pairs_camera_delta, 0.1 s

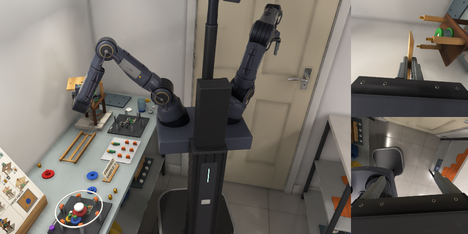R 484 -348 1708, -2 83 56, 99 -4 10, 110. L -514 -158 1726, -23 -46 86, 1 88 47, 8. Base. Camera 1165, 2 -83 -56

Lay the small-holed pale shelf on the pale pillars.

R: position x=-1 y=+0 z=+0 | L: position x=-6 y=-23 z=+39 rotation rx=+3.5 ry=+13.6 rz=+9.4 grip=-8
